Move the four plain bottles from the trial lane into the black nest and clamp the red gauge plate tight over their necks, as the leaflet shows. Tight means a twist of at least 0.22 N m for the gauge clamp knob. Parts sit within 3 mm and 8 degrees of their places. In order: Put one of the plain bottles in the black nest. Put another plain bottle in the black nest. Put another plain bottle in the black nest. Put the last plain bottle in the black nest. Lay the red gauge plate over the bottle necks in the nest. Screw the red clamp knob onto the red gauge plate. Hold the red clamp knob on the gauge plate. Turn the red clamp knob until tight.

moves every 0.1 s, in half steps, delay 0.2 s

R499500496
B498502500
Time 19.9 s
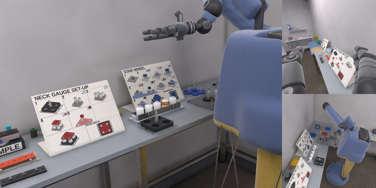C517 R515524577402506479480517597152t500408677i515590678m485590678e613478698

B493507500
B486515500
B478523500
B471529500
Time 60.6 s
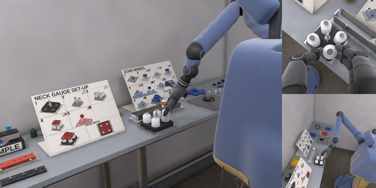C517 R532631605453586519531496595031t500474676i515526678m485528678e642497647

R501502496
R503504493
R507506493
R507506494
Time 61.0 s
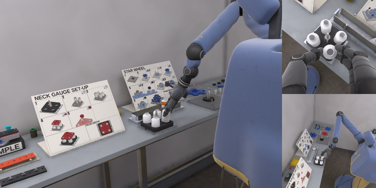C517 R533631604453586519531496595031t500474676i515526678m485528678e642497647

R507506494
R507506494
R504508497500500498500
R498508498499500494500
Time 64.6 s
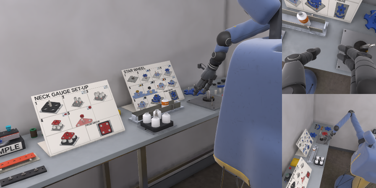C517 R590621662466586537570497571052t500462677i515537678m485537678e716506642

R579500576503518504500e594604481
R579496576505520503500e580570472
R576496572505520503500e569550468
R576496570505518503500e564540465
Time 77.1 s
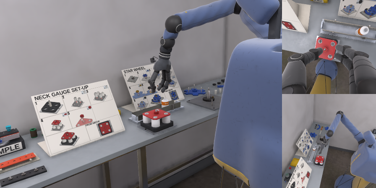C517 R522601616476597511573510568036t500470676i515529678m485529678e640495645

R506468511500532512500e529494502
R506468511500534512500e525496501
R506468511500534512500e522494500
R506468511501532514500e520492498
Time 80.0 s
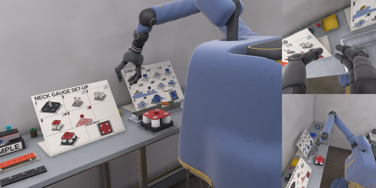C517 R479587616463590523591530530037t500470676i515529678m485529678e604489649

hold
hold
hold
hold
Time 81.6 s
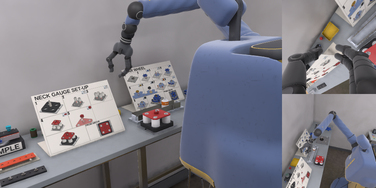C517 R465577633465591522587540471037t500470676i515529678m485529678e598487646

R466478525487534509500e478502494
R468482523489534508500e480484484
R469482520489534508500e478486484
R471484516489534506500e474500491
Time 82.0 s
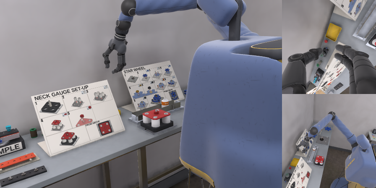C517 R458573640465591522574541446037t500470676i515529678m485529678e593487645

R472486512488536500500e457506488
R473488509489536494500e445486468
R473490506488534492500e440462447
R474490501490534492500e439458439
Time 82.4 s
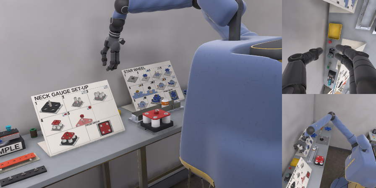C517 R451570643469593521556536425037t500470676i515529678m485529678e586485642

R476492501490534492500e435480450
R474500503490534492500e430494455
R465516507490536492500e423504454
R456534507493536493500e417522464
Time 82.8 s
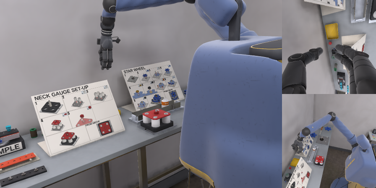C517 R446569645481596519537525411037t500470676i515529678m485529678e574478630

R452562504495534497500
R451586502496530499500
R458600502496528501500
R464604501498530500500
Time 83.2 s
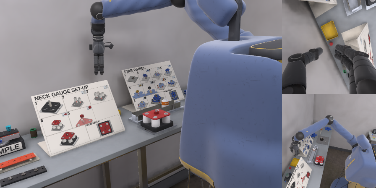C517 R437579647490598517513518403037t500470676i515529678m485529678e557482623

R467602500498530500500e437574501
R467604499498530498500e436580497
R465604499498530500500e438588498
R465606501496532501500e438592494
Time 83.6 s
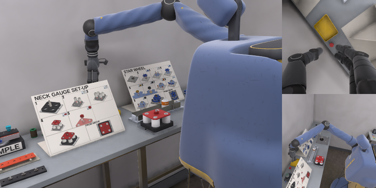C517 R429602648494599516491515402037t500470676i515529678m485529678e544498624

R468604502496532501500e439594490
R469598498498530500500
R475578497498524500500
R481556498498518500500
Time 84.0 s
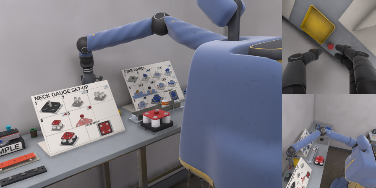C517 R422625648498599513468512406037t500470676i515529678m485529678e532516622

R492526500
R498506498
hold
R502498498
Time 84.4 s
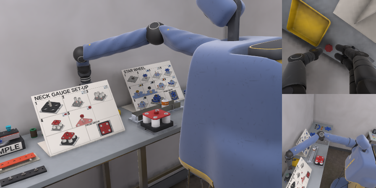C517 R418636648500599512458511410037t500470676i515529678m485529678e525527620

hold
hold
hold
R500498500
hold
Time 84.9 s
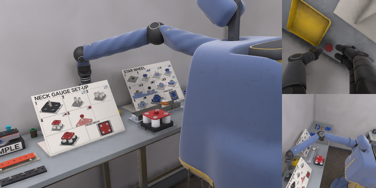C517 R418636648500599512459511410037t500470676i515529678m485529678e525527620

hold
hold
R498516502502498500500t500502500i500499500m500499500
R497532507502494500500t500505499i500496499m500496499
R495538505t500502500i500499500m500499500
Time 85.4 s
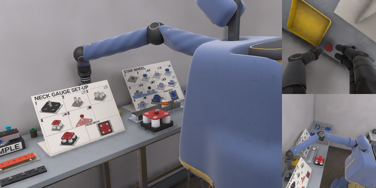C517 R418636649500599512459511410037t500470676i515529678m485529678e525528620

R496528503500498500500t500499500
R498516498
hold
hold
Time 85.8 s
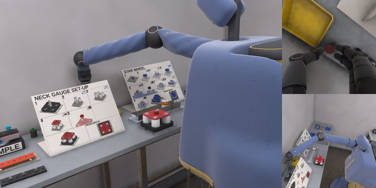C517 R417643651500599512461511409032t500472676i515527678m485527678e523533620

R502496498
hold
hold
R502500498
R500504498
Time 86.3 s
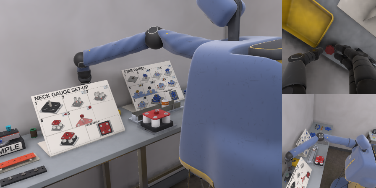C517 R417644651500599512461511408034t500471676i515527678m485527678e523533620

R500508498
R500510498
R502510498
R502506498
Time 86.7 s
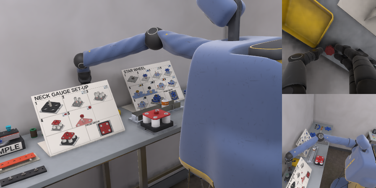C517 R417646651500599512461511408034t500471676i515527678m485527678e523534620

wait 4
Rt500504500i500496500m500496500
hold
Rt500504500i500495500m500496500
Rt500504500i500495500m500496500
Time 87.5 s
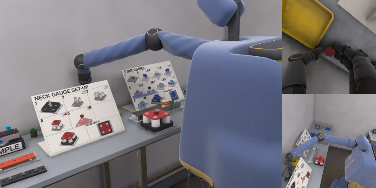C517 R417647651500599512461511408033t500471676i515527678m485527678e523535620

Rt500499500i500499500m500495500
Rt500504499i500497499m500497499
Rt500509497i500494498m500494498
Rt500513495i500493497m500493497
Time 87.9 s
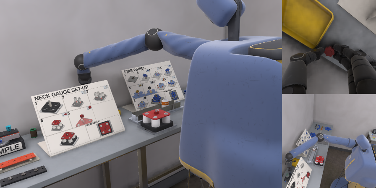C517 R417647651500599512461511408027t500473677i515523678m485523678e523535620

Rt500509497i500494498m500495498
Rt500509497i500493498m500493498
Rt500508498
hold
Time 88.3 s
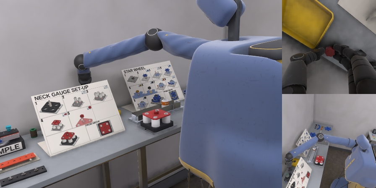C517 R417647651500599512461511408024t500476676i515523678m485523678e523535620

hold
hold
hold
R503466493
R506434491500498500500t500509497i500492498m500492498
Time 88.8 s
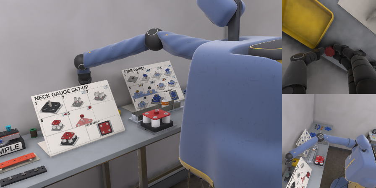C517 R417647651500599512461511408024t500476676i515522678m485523678e523535620

R512412487500492502500t500510497e512444498
R518406486502486500500m500491497
R523396485504478499500t500511496i500491497
R525394483504472499500t500512496i500490497m500489497
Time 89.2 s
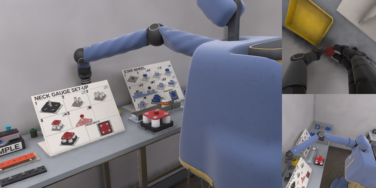C517 R418636649499599513464511408024t500476676i515522678m485523678e526527621

R527392484504468501500
R529392482504466499500e542424498
R529390484504468499500e541424492
R527390482504468499500e540426488
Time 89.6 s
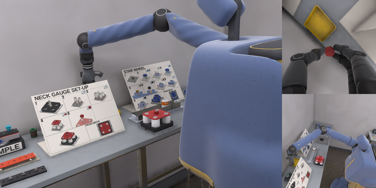C517 R423614646495599516482515403023t500476676i515522678m485523678e535509623

R529390482502468500500e542430487
R531392481502468500500e544432487
R539396482504468499500
R545402483504468501500
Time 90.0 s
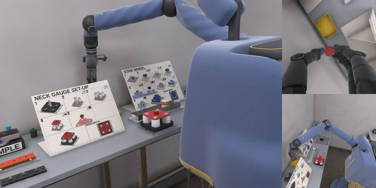C517 R430591643491598518506518402023t500476676i515522678m485522678e547491621

R552422485507468503500
R555444489509466504500
R553468489510466508500
R551482490510466510500
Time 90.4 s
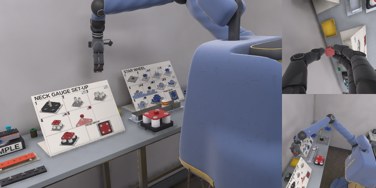C517 R439571640485597519530523407023t500476676i515522678m485522678e562476621

R551492492510466510500e588486533
R553500489510466510500
R554506485507466507500
R556512483504466501500
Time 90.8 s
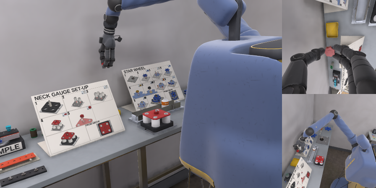C517 R450566639473594522550533420023t500476676i515522678m485522678e582471628

R555518481501464496500
R557522478501464494500
R560528474500464492500
R563534469500464490500e549510519
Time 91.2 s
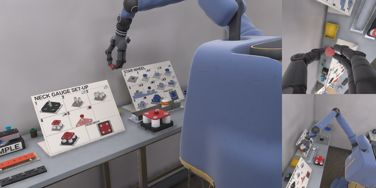C517 R462569636466592518568538437023t500476676i515522678m485522678e598471634

R564538465498462490500e544510518
R560538465498464490500
R557540468498464490500
R553540469500464490500
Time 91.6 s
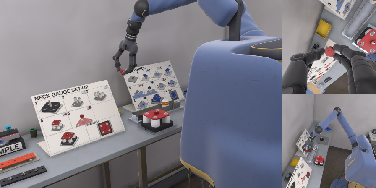C517 R476577630468594510585533459023t500476676i515522678m485522678e610472638

R549538470500464490500
R549536468500462490500e520510508
R551536469498462490500e518508507
R551534469498464490500
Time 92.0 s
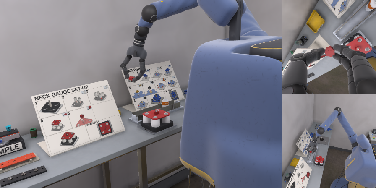C517 R488586624473596502595527483023t500476676i515522678m485522678e616475641

R553538469500464490500
R552540467500464490500
R551544467500464490500
R551546469500464490500
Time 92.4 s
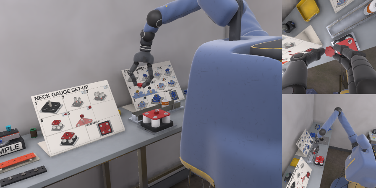C517 R499594618480598496597521510023t500476676i515522678m485522678e620476642

R545546472500464490500e493508506
R538546474500464492500e486506503
R534552477501468494500e486514509
R531556480499474496500e489524517
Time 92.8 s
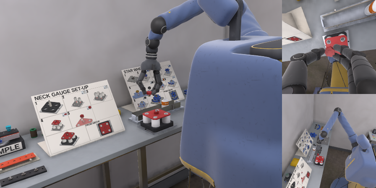C517 R510605612488599492592514536023t500476676i515522678m485522678e620477644

R523552483500480498500e489526518
R516546489500486500500e489526517
R507524493500492500500
hold
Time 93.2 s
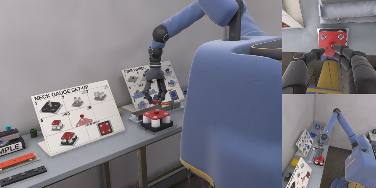C517 R517617608493599490583511554023t500476676i515522678m485522678e616481646

R499498496
hold
Rm500489496
hold
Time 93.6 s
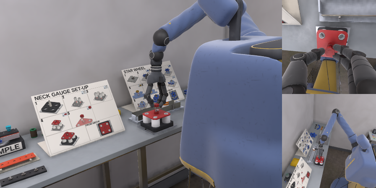C517 R518620607494599489581511557023t500476676i515522678m485522678e615482647

hold
R498498498
hold
hold
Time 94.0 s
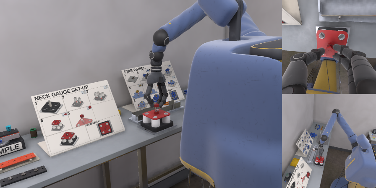C517 R518620607494599489581511557023t500476676i515522678m485522678e615483647

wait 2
R499502496
R499506496
R500508498
R500508498
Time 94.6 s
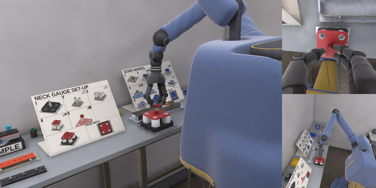C517 R518621607494599489581511557023t500476676i515522678m485522678e615483647

R499508496
R501506496
Rt500510497i500492497m500490496
R497498496t500512496i500491497m500489496
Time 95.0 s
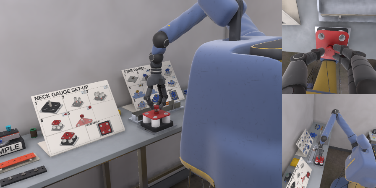C517 R518623607494599489581511557023t500476676i515522678m485522678e614484648

hold
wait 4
R498498498500516500500
R498500498500534500500
R498500498500548500500
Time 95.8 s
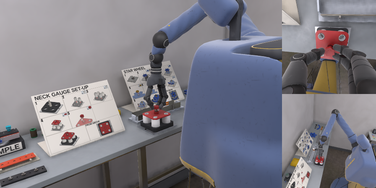C517 R518623607494599490581511557023t500476676i515522677m485522677e613484648

R500500498500562500500e512512508
R500500498500578500500
R499500496502588502500e505508505
R499500496502592502500
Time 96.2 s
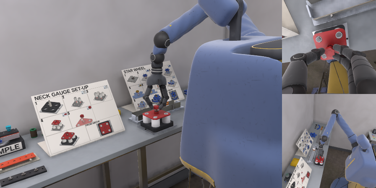C517 R518623607491599492596511527023t500476676i515521677m485522677e615486649

R499500496500592500500e495524515
R499500496500592500500e490538522
R499500496500592500500
R499500496502594500500
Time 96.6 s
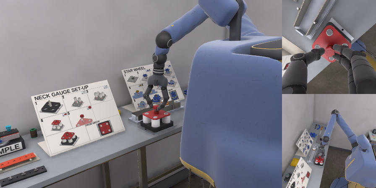C517 R518623608488599499592511462023t500476676i515522677m485522677e615488650

R499500496502594500500e466496493
R497500496502592500500
R497500496502592500500e466498493
R499500496502594500500
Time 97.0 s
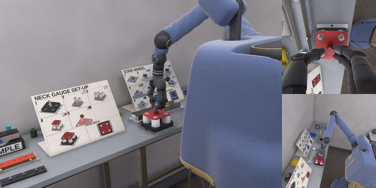C517 R518623608490599507547511412023t500476676i515522677m485522677e609490651

R497500496500594500500e468500494
R497500496500592500500
R497498496502592500500e471504496
R497500496502594500500e471492488
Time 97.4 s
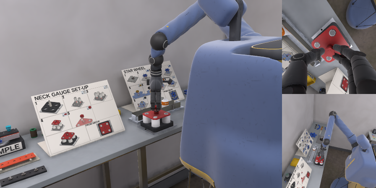C517 R518623608497599511481511402023t500476676i515521677m485522677e602489649

R497500496502592500500e477492488
R497498496502592500500
R497498496500594500500e492518510
R498498498500594500500
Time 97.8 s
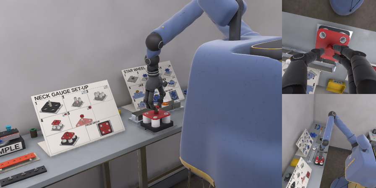C517 R518623607505599511424511436023t500475676i515521677m485522677e596487646

R497496496502594500500
R497496496502592500500e505526515
R498496498500584500500
R497496496500554500500
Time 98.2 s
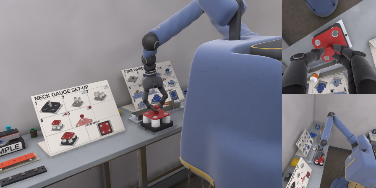C517 R518623607511599505401511500023t500475676i515521677m485521677e595492649

R499496496500520500500
hold
hold
Rt500510497i500494499m500493498
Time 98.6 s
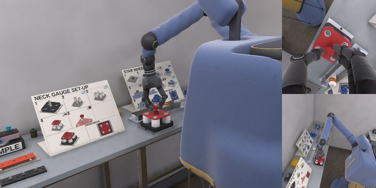C517 R518623607512599500409511539023t500475676i515521677m485522677e597495651

R499498496t500503499i500498499m500498499
Rt500499500i500501500m500501500
R499498496500492500500t500498500i500502500m500502500
R500498498500458502500t500497500i500503500m500503500e501488494
R502500498499420506500t500496500i500504500m500504500
R504500497497402507500t500493500i500508500m500507500e518486496
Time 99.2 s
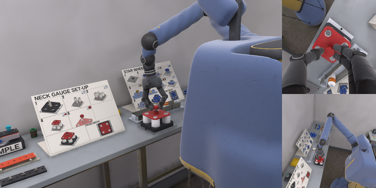C517 R518623607511599501406510534028t500473677i515523678m485524678e597495651

R504498499495402507500t500495500
R500498502495404505500e527494503
R500500502495408505500
R500500500495408503500e528502507
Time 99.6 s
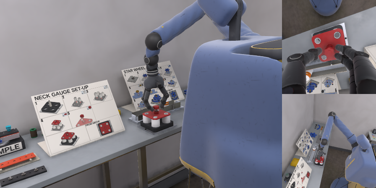C517 R518624607504600504407506464041t500467677i515530678m485530678e600492650

R500498500492408502500
R498498500494408501500e519500504
R498498498496404501500
R497498496498404500500e501490494
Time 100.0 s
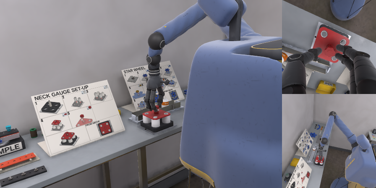C517 R518624608500600501451501413042t500466677i515531678m485531678e605491651

R497498496500402500500
R495496497500402500500e498488492
R497498496500402500500
R497498496500402500500e496488493
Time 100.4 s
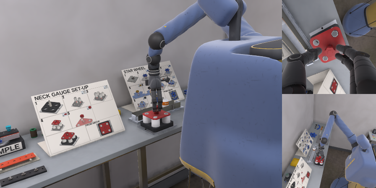C517 R518624608500600500521500402042t500466677i515531678m485531678e606489649

R497498496500404500500
R497496495500404500500e498486492
R499498494500402500500
R499496496500402500500e500486490
